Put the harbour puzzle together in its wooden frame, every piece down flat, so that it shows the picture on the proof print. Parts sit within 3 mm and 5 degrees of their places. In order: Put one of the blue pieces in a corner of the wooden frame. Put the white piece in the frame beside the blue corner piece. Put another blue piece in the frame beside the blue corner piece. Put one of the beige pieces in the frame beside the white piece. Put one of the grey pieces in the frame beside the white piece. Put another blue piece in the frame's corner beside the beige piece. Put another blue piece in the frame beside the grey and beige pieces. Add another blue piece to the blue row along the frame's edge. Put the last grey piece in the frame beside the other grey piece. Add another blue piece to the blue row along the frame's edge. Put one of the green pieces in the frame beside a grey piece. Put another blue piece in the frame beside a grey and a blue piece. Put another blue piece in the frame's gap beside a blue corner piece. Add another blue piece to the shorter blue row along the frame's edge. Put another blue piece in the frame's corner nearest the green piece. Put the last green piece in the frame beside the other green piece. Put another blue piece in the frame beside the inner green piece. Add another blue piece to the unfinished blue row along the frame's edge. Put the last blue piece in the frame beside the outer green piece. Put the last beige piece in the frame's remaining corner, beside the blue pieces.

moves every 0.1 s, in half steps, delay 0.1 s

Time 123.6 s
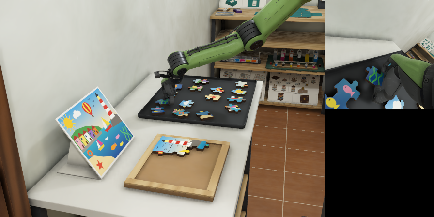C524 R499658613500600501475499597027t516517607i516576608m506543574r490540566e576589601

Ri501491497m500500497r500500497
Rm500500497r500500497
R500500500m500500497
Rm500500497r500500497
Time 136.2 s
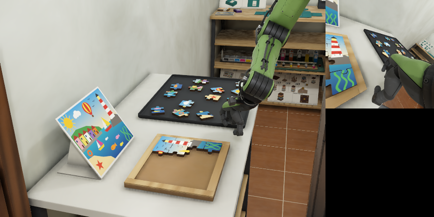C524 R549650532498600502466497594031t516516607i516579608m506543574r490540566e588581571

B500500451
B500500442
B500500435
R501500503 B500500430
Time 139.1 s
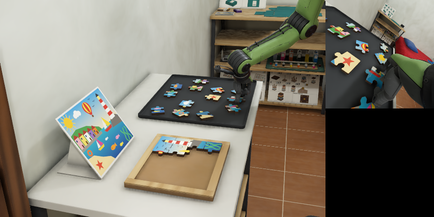C524 R571658612500600500539500592033t515514609i515581610m506543574r490540566e626582612

R500500500
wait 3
Rt501504497i501495498
hold
Rt501505498i501495498
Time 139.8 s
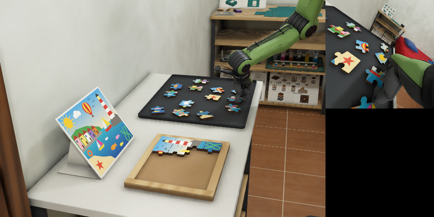C524 R571658612500600500539500592029t516516607i516577608m506543574r490540566e626582612

Rt501505499i501496499
Rt500501499i500498499
Rt500504499i501495499m500500499r500501499
Rt500507498i501492497m500500497r500500497
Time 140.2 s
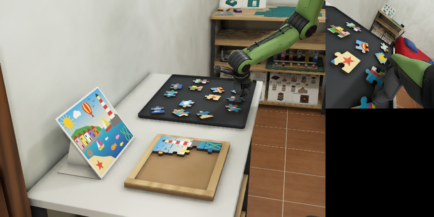C524 R571658612500600500539500592027t517517607i516576608m506543574r490540566e626582612

Rt500509498i501491497
Rm500500497r500500497
Rm500500497r500500497
Rm500500497r500500497
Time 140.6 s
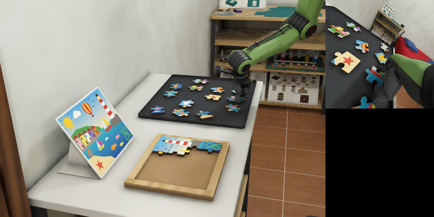C524 R571658612500600500539500592027t517518607i516576608m506543570r490540562e626582612

hold
Rm500500497r500500497
R501496498
R503490499
R503482499502500501500m500501497r500501498
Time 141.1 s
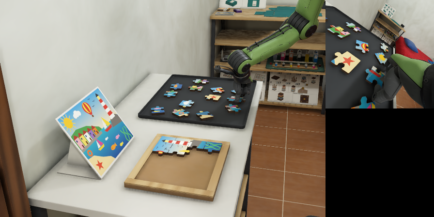C524 R571657612500600500539501592027t517518607i516576608m506543566r490540558e626582612

R503474499
R491470507502492501500
R471468523502480501500m500501499r500501499
R453470535502468501500
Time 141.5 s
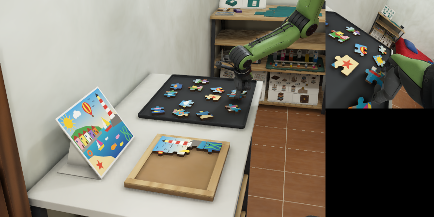C524 R570651613499600501534499594028t517518607i516576608m506544563r490541557e626580616

R446476543500458500500
R442484548500450500500r499501500
R440492551502446501500
R443496550502448501500
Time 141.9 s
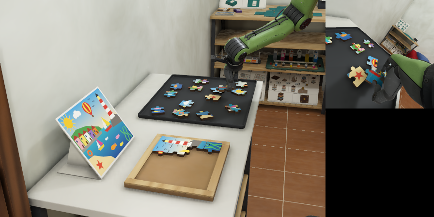C524 R559647621499600501506499600028t517518607i516576608m506545563r490542556e623576623

R448498543503454499500
R457498536504460500500
R466496529504468502500
R479496520502480501500
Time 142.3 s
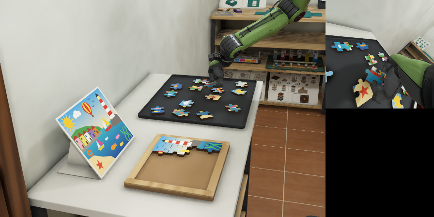C524 R547647632499600503468497595028t517518607i516576608m506545563r489543556e619569631

R491498507
hold
hold
hold
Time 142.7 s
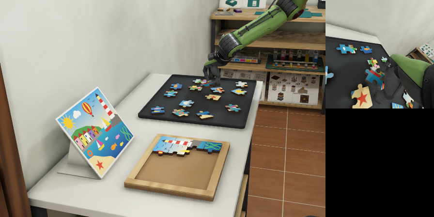C524 R545647633498600504463496593028t517518607i516576608m506545563r489543556e619568631

B500500505
B500500514
B500500526
B500500536
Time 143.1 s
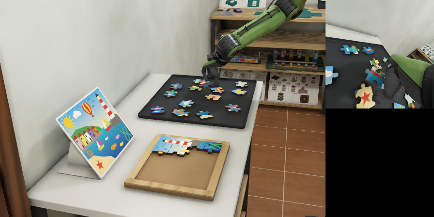C524 R542647629498600504459496591028t517518607i516576608m506545563r489543556e616568630

R499498497 B500500546
R499498497500498500500 B500500554
B500500561
R499500497 B500500567
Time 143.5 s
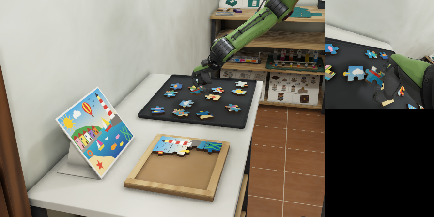C524 R529646608498600503444496583028t517518607i516576608m506545563r489543556e603568621

B500500572
B500500576
B500500578
B500500579
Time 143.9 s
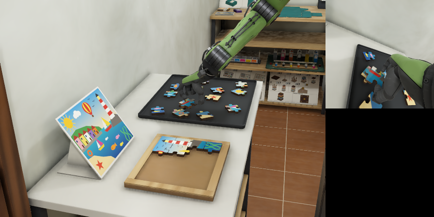C524 R518647576497600503427496568028t517518607i516576608m506545563r489543556e586568605

Rt499508497i502491498 B500500578
B500500576
B500500572
B500500567
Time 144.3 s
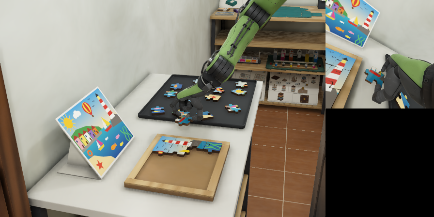C524 R515646541497600502413496549027t516519607i517577609m506545563r489543556e574568586

B500500560
B500500553
R501500503 B500500544
B500500535
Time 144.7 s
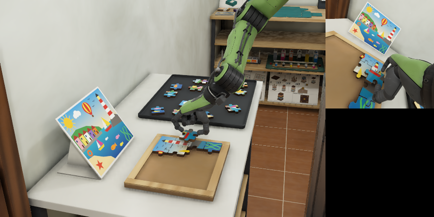C524 R517647517496600501406496534027t516519607i517577609m506545563r489543556e569568571

B500500525
B500500515
R499500502
hold
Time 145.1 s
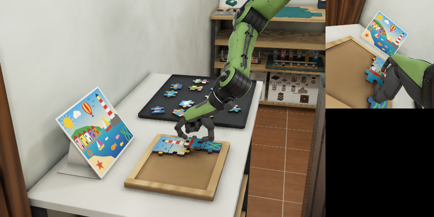C524 R519647510496600501404496529027t516519607i517577609m506545563r489543556e567568566

hold
hold
hold
R502514496496502498500
R502526496493504497500
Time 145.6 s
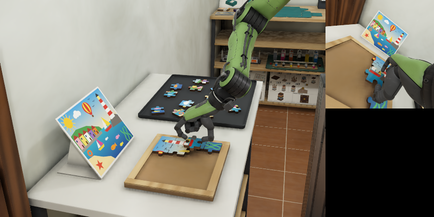C524 R519647510496600501405496529027t516519607i517577609m506545563r489543556e568569566

R502524496494504498500
R503516499499502497500
R502510501
R500508500
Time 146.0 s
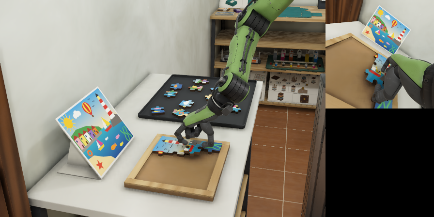C524 R519652509499600498405499532027t516519607i517577609m506545563r489543556e569571564

R500506500498500499500
R500504500
R500504500
R500504500
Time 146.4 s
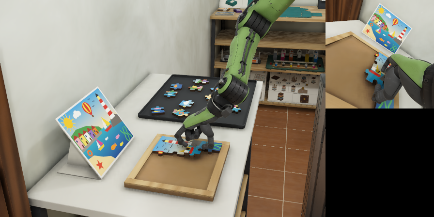C524 R519653509499600497405500532027t516519607i517577609m506545563r489543556e570571564

R500504500500498500500
R501504498
R500504500
R500502500500500500500
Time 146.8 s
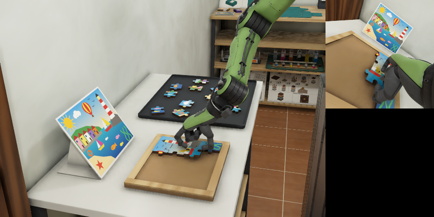C524 R519654509499600497405500531027t516519607i517577609m506545563r489543556e570571564

hold
hold
Rt500505498i500492497
Rt500502499i500497499
Rt500499500i500501501
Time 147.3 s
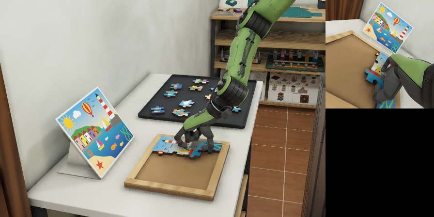C524 R519654509500600497405501531027t516519607i516577609m506545563r489543556e570571563

Ri500501502
Ri500501502
Rt500498501i500501501m500500501r500500501
R500502500
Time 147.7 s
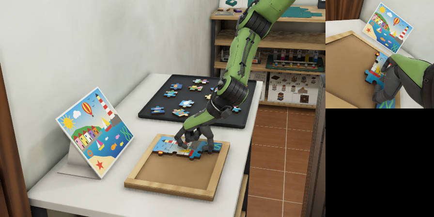C524 R519654509499600497405500531028t516518607i517578610m506545563r489543556e570571564

hold
Ri500501500
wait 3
R500488500
R501476503501502503500
R505476515503508503500i500500498m500499504r500498503
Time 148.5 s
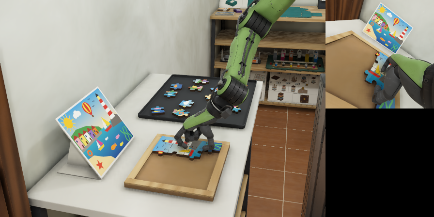C524 R519653509499600497405500531030t516516608i517578610m506545564r489543557e570571564

R508482529505516504500t499499500i499500498m500500506r500499505
R510492534505518504500m500500506r501499505
R512500529504516502500m500500506r501499505
R508504516m500499505r501499504
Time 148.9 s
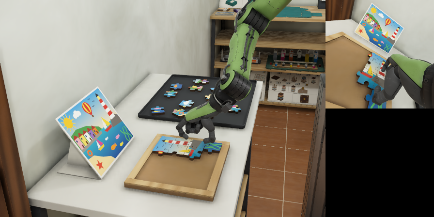C524 R520649516496600501409496541031t516516608i516578608m506545570r490541562e569569567

Rr500499503
R500500500
hold
hold
B500500495
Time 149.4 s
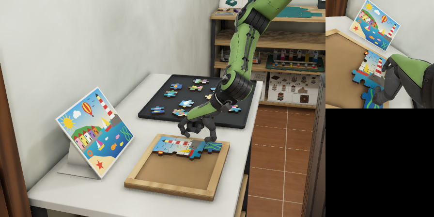C524 R521650517496600501410496543031t515515608i516578608m506544574r490540566e569569568

B500500486
B500500475
B500500465
R501500503 B500500456
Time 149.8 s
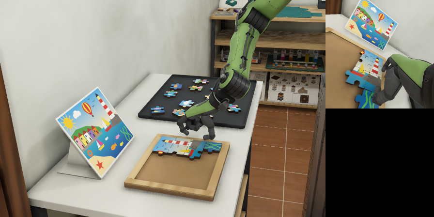C524 R520650524496600502412496548031t515515608i516578608m506544574r490540566e571569574

R501500503500502500500 B500500448
B500500441
B500500435
R501500503 B500500430
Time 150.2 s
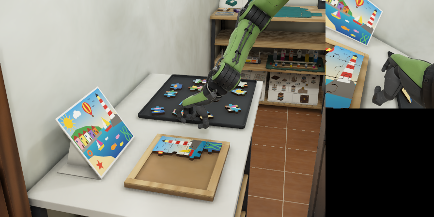C524 R518650545496600502420495560031t515515608i516578608m506544574r490540566e576569585

B500500426
B500500423
B500500421
B500500421
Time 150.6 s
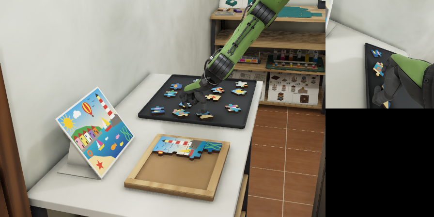C524 R524650582497600503438495579031t515515608i516578608m506544574r490540566e591569608

B500500422
B500500424
B500500428
B500500433
